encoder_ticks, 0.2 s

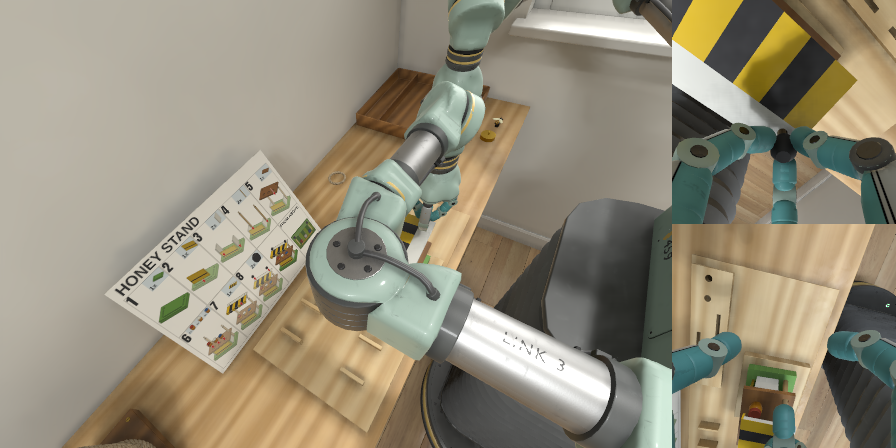R joints 115 45 -109 109 -105 102 45, 465 -230 282, 0 0 -100, -96 28 0, 69, tips 0 -42 147, 37 22 146, -37 21 147. L joints 93 8 -90 101 -122 109 40, 424 -46 213, 0 0 -100, 95 -31 0, 13, tips 0 14 146, 13 -8 146, -13 -7 146. Torso joints 365. Base. Camera 328 350 728, 39 -46 -80, -84 -54 -10
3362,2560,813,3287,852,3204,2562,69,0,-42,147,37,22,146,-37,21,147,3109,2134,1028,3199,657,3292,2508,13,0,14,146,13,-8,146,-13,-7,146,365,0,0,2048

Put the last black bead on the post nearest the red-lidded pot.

3362,2560,813,3287,852,3204,2562,70,0,-43,147,38,22,146,-37,21,147,3100,2135,1023,3201,650,3286,2512,0,0,4,142,2,-1,140,0,0,139,365,0,0,2048
